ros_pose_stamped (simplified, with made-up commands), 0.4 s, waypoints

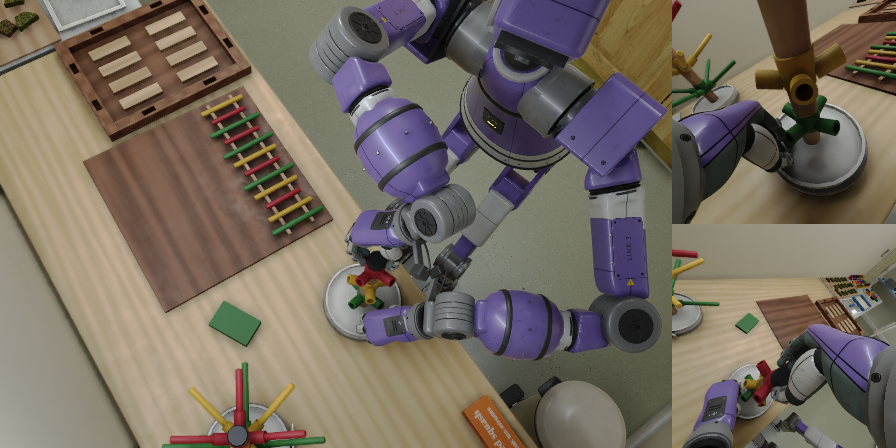R 464 61 263, -4 19 -98, 36 -91 -19, 32, tips 14 21 124, 24 68 125, 6 69 125, -10 43 56. L 476 113 42, -17 -20 -97, -85 52 4, 6, tips 15 -36 124, 24 -58 125, 6 -58 125, -10 -41 66. Base. Camera 817 237 1266, -32 -25 -92, -72 69 6
right_pose: {position: {x: 0.4641, y: 0.0615, z: 0.2631}, orientation: {x: -0.978, y: -0.186, z: 0.002, w: 0.098}}
right_gripper: {position: 0.0324}
right_thumb: {thumb_x: 0.0142, thumb_y: 0.0214, thumb_z: 0.1244}
right_index: {index_x: 0.0235, index_y: 0.0682, index_z: 0.1250}
right_middle: {middle_x: 0.0064, middle_y: 0.0694, middle_z: 0.1251}
right_ring: {ring_x: -0.0098, ring_y: 0.0425, ring_z: 0.0562}
left_pose: {position: {x: 0.4758, y: 0.1134, z: 0.0418}, orientation: {x: 0.488, y: -0.863, z: 0.044, w: 0.122}}
left_gripper: {position: 0.0065}
left_thumb: {thumb_x: 0.0153, thumb_y: -0.0362, thumb_z: 0.1243}
left_index: {index_x: 0.0239, index_y: -0.0575, index_z: 0.1250}
left_middle: {middle_x: 0.0063, middle_y: -0.0579, middle_z: 0.1250}
left_ring: {ring_x: -0.0099, ring_y: -0.0406, ring_z: 0.0663}
base: {forward: 0.0000, left: 0.0000, turn_left: 0.000}

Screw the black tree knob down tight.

right_pose: {position: {x: 0.4648, y: 0.0639, z: 0.2628}, orientation: {x: -0.778, y: -0.621, z: 0.047, w: 0.085}}
right_gripper: {position: 0.0372}
right_thumb: {thumb_x: 0.0150, thumb_y: 0.0208, thumb_z: 0.1239}
right_index: {index_x: 0.0235, index_y: 0.0719, index_z: 0.1249}
right_middle: {middle_x: 0.0064, middle_y: 0.0730, middle_z: 0.1251}
right_ring: {ring_x: -0.0098, ring_y: 0.0401, ring_z: 0.0653}
left_pose: {position: {x: 0.4723, y: 0.1151, z: 0.0296}, orientation: {x: 0.490, y: -0.861, z: 0.036, w: 0.130}}
left_gripper: {position: 0.0133}
left_thumb: {thumb_x: 0.0152, thumb_y: -0.0355, thumb_z: 0.1243}
left_index: {index_x: 0.0235, index_y: -0.0579, index_z: 0.1252}
left_middle: {middle_x: 0.0072, middle_y: -0.0703, middle_z: 0.1311}
left_ring: {ring_x: -0.0099, ring_y: -0.0406, ring_z: 0.0664}
base: {forward: -0.0001, left: 0.0000, turn_left: 0.000}
